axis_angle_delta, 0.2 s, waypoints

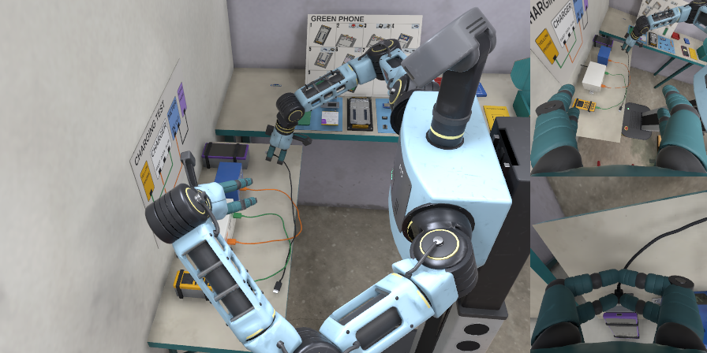R 430 -420 48, 23 -11 -97, 16 98 -8, 0, tips 19 -5 107, 19 6 107, -19 9 109, -19 -9 109. L 475 131 427, -3 -75 -66, -96 -15 22, 112, tips 19 66 131, 19 -66 131, -19 -66 131, -19 66 131. Base. Camera 277 731 1077, 12 -71 -69, -99 -12 -5

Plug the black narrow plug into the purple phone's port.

right position: 1.8 -1.2 -0.1; rotation: 0.23 0.78 0.58 11.2; thumb: 0.0 0.5 -0.4; index: 0.0 -0.7 -0.6; middle: 0.0 -1.0 -0.7; ring: 0.0 1.0 -0.7
left position: 0.0 0.0 0.0; ring: 0.0 0.0 0.0
base: 0.0 0.0 0.0
